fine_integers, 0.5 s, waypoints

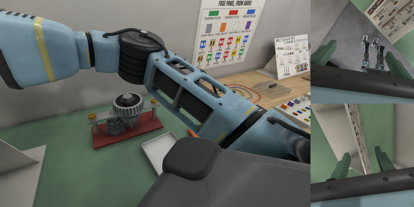R 590 35 256, 27 42 -87, 44 75 50, 55. L 425 261 399, 0 0 -100, 0 -100 0, 110. Base. Head -54 36. Camera 153 -71 495, 48 -65 -58, -81 -59 0
59001,3533,25564,7742,27931,7361,5534,42546,26056,39850,-31409,6,-1,11000,0,0,0,-9371,6235

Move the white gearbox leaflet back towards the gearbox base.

59473,4267,24056,7737,27919,7372,5534,42535,26067,39836,-31411,6,2,11000,-10,-8,-1,-9356,6238
